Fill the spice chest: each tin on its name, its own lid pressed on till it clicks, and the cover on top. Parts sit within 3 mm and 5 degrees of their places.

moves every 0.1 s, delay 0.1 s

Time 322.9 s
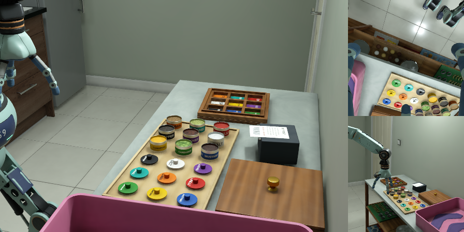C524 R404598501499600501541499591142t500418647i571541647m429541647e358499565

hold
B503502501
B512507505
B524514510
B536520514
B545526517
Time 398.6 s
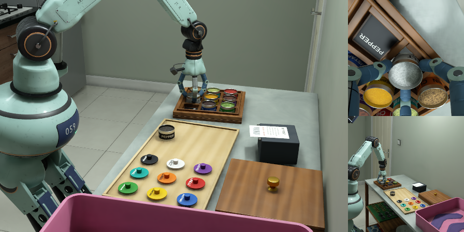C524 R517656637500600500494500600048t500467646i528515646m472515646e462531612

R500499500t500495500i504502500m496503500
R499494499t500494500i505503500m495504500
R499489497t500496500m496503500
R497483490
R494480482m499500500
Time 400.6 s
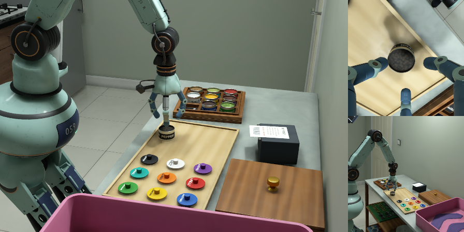C524 R492648569500600501506499600062t500461646i534519646m466519647e444513579

hold
hold
hold
R500505500
R501510500
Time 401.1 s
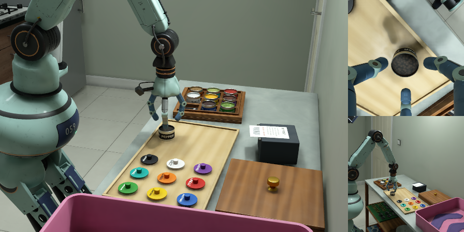C524 R492649568500600500506500600062t500461646i534519646m466519647e445513578

R501513500
R500515500
R500512500
R500508500t500505500i495497500m505497500
R500505500t500511500i490494500m510494500
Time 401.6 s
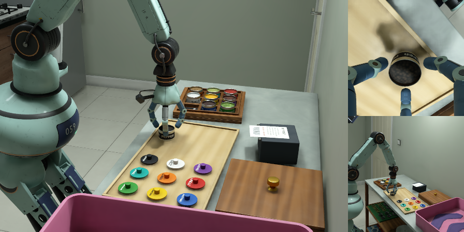C524 R492655568500600500506500600062t500461646i534519646m466519647e449517577

R500504500t500511500i490494500m510494500
Rt500501500i498499500m502499500
Rt500503498i494497497m506497497
Rt500507497i489494495m511494495
Rt500509497i488493495m512493495
hold
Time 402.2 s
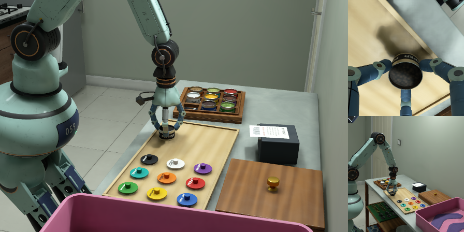C524 R492657568500600500506500600047t500468646i527516646m473516646e450518577

hold
R500495500
R500490501
R501482505
R504475510
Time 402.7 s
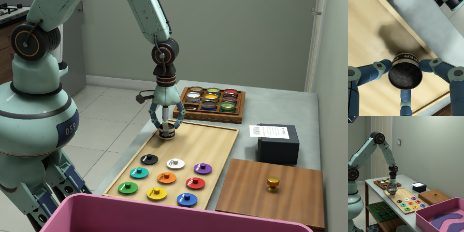C524 R492655568500600500506500600047t500468646i527515646m473515646e449517577

R509474522500498500500
R514479535500497500500
R518488544500497500500
R519496549501496500500
R520499551501496500500
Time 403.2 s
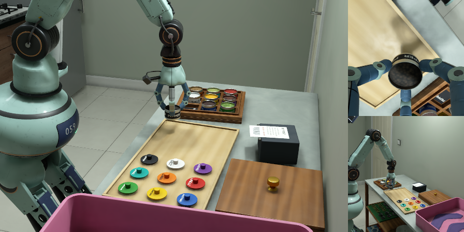C524 R498644582500600499503501600047t500468646i527515646m473515646e445512585

R520500551501497500500
R520500550501497500500
R519500548501497500500
R517501542501497500500
R514503534
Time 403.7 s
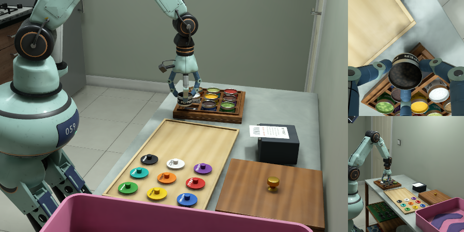C524 R509644609499600500496500600047t500468646i527515646m473515646e451517597

R509505523
R505506514
R503504507
R501501502
Ri490493496m510493496
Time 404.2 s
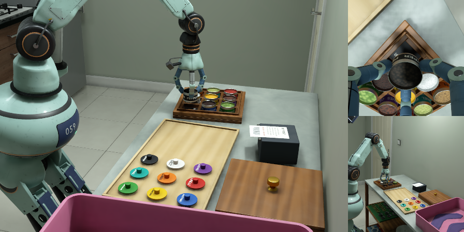C524 R514646621499600500495500600047t500468646i527515646m473515646e455521602

hold
R500501500
R500505499
R500509499
R500512499
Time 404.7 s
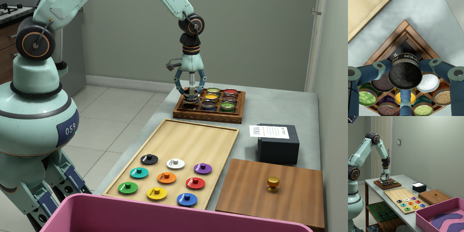C524 R514647620500600500495500600047t500468646i527515646m473515646e456522602

R500514499
R500514500
R500513500
R500511500
R500508500
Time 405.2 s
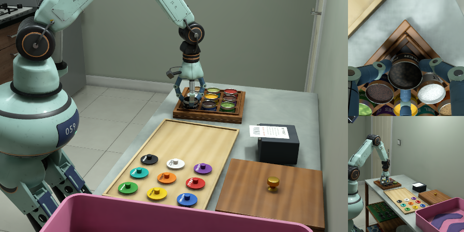C524 R514654620500600500495500600047t500468646i527515646m473515646e459525603

R500505500
R500503500
R500502500
hold
hold
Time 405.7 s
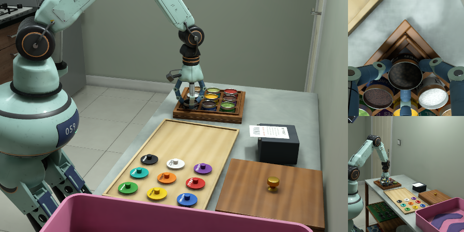C524 R514656620500600500495500600047t500468646i527515646m473515646e460527603

Rt500507498i492495498m507494498
R500500500t500502499i497498499m503498499
Rt500499500i501500500m499501500
R500499500t500497500i503501500m497502500
R500495499t500496500i504502500m496502500
R500489496
